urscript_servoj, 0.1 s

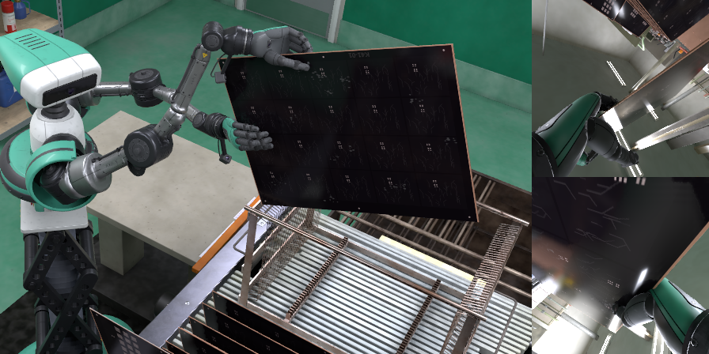R joints 125 25 -36 42 27 -75 -84, 565 -420 818, 63 -78 -5, 77 63 -9, 0, tips 16 36 123, 21 47 123, 5 46 123, -12 46 121, -27 49 109. L joints 105 -17 -83 54 -42 -17 42, 523 -358 588, 86 -34 38, 42 90 -15, 96, tips 16 7 123, 21 -106 124, 4 -106 125, -13 -107 122, -28 -104 102. Torso joints 442. Camera 43 -1737 1606, 26 74 -62, 96 -25 10
servoj([2.1894, 0.4308, -0.6283, 0.7322, 0.4743, -1.3040, -1.4730]) # right
rq_move(255) # right
set_thumb([0.016, 0.036, 0.123]) # right
set_index([0.021, 0.047, 0.123]) # right
set_middle([0.005, 0.046, 0.123]) # right
set_ring([-0.012, 0.046, 0.121]) # right
set_little([-0.027, 0.049, 0.109]) # right
servoj([1.8274, -0.3020, -1.4479, 0.9406, -0.7316, -0.2900, 0.7267]) # left
rq_move(0) # left
set_thumb([0.016, 0.007, 0.123]) # left
set_index([0.021, -0.106, 0.124]) # left
set_middle([0.004, -0.106, 0.125]) # left
set_ring([-0.013, -0.107, 0.122]) # left
set_little([-0.028, -0.104, 0.102]) # left
set_torso([0.442])

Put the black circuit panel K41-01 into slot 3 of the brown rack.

servoj([2.1865, 0.4354, -0.6279, 0.7492, 0.4756, -1.3013, -1.4803]) # right
set_thumb([0.014, 0.069, 0.107]) # right
set_index([0.018, 0.025, 0.109]) # right
set_middle([0.005, 0.035, 0.116]) # right
set_ring([-0.012, 0.044, 0.121]) # right
servoj([1.8546, -0.2993, -1.4816, 0.9435, -0.7235, -0.3053, 0.7677]) # left
set_torso([0.441])
